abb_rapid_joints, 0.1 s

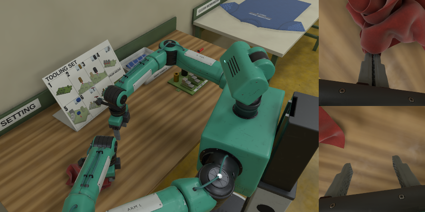R joints 93 13 -91 96 92 -90 72, 533 44 103, 0 0 -100, 19 -98 0, 68. L joints 103 54 -112 125 89 -76 102, 468 236 47, 1 0 -100, 53 -85 1, 2. Torso joints 558. Base. Camera 27 687 1023, 32 -65 -69, -90 -44 -1
T_ROB_R: MoveAbsJ [92.6,13.1,-90.7,96.2,92.4,-89.6,71.9], vmax, fine, tool0;
T_ROB_R: g_MoveTo 68.5;
T_ROB_L: MoveAbsJ [102.6,54.1,-111.8,124.8,88.5,-76.2,101.7], vmax, fine, tool0;
T_ROB_L: g_MoveTo 2.2;
Set_torso [558.0];
Set_base [0.0,0.0,0.0];

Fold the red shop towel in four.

T_ROB_R: MoveAbsJ [92.7,10.1,-90.8,93.8,92.4,-89.3,72.6], vmax, fine, tool0;
T_ROB_L: MoveAbsJ [103.3,56.9,-112.6,127.2,88.1,-76.4,85.8], vmax, fine, tool0;
T_ROB_L: g_MoveTo 0.0;
Set_base [0.0,0.2,0.0];
